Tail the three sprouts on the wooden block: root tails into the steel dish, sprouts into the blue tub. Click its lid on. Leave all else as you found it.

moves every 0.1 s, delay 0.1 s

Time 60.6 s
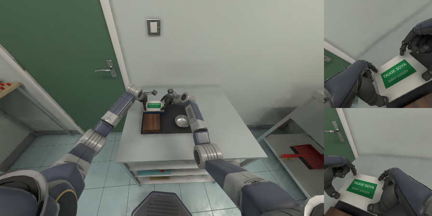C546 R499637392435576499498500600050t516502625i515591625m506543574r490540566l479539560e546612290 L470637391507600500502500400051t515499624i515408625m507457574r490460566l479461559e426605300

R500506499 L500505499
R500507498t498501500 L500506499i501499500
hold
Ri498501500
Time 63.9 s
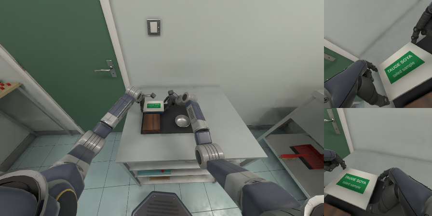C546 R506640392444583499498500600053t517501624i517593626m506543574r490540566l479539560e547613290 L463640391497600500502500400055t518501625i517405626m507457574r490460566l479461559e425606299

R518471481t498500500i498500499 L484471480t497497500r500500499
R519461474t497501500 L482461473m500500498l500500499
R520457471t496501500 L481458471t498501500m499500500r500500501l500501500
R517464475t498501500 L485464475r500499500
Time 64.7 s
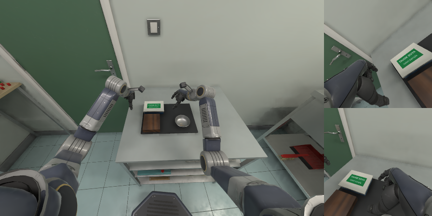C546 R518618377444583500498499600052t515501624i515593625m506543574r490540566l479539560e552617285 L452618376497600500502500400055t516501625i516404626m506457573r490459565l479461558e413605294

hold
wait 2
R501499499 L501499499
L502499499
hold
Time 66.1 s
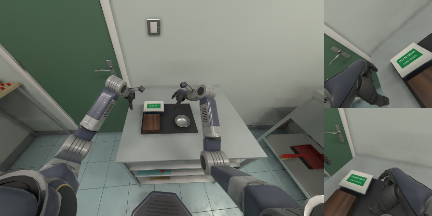C546 R518618377444583499498500600052t515501624i515593625m506543574r490540566l479539560e552617285 L452618376497600500502500400055t515501625i516404626m506457573r490459565l478460558e414604294

hold
hold
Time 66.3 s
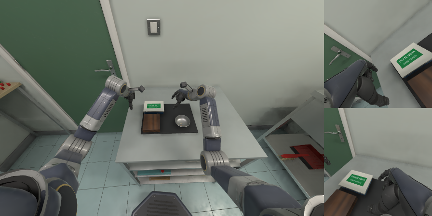C546 R518618377444583499498500600052t515501624i515593625m506543574r490540566l479539560e552617285 L452618376497600500502500400055t515501625i516404626m506457573r490459565l478460558e414604294

hold
hold
hold
hold
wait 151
done
